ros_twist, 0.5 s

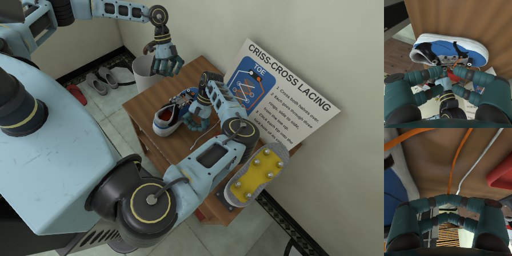R 407 -109 53, -54 -14 -83, 16 -99 6, 0, tips 19 -5 109, 19 6 109, -19 6 109, -19 -5 109. L 485 78 164, -25 -50 -83, 96 0 -29, 14, tips 19 15 109, 19 -15 109, -19 -15 109, -19 15 109. Base. Camera 87 -280 820, 38 21 -90, 63 -77 9

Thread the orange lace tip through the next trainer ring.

right_twist: {linear: {x: 0.053, y: 0.029, z: 0.067}, angular: {x: -0.17, y: 0.10, z: -0.91}}
right_gripper: {position: 0.000}
right_thumb: {thumb_x: 0.000, thumb_y: 0.010, thumb_z: -0.010}
right_index: {index_x: 0.000, index_y: -0.014, index_z: -0.014}
right_middle: {middle_x: 0.000, middle_y: -0.015, middle_z: -0.014}
right_ring: {ring_x: 0.000, ring_y: 0.015, ring_z: -0.014}
left_twist: {linear: {x: 0.000, y: 0.000, z: 0.000}, angular: {x: 0.00, y: 0.00, z: 0.00}}
left_gripper: {position: 0.014}
left_thumb: {thumb_x: 0.000, thumb_y: 0.000, thumb_z: 0.000}
left_index: {index_x: 0.000, index_y: 0.000, index_z: 0.000}
left_middle: {middle_x: 0.000, middle_y: 0.000, middle_z: 0.000}
left_ring: {ring_x: 0.000, ring_y: 0.000, ring_z: 0.000}
cmd_vel: {linear: {x: 0.000, y: 0.000}, angular: {z: 0.000}}
